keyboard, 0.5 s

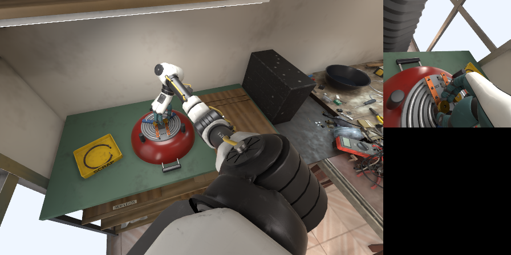R -131 588 522, 0 100 -1, -62 -1 -79, 28, tips 16 25 124, 24 69 126, 6 68 126, -10 40 66, -22 39 60. Base. Head -51 51. Camera 732, 0 78 63, 100 0 0

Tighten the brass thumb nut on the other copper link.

> w1 x10 thumb -1 0 0 index -1 -10 0 middle 0 -8 0
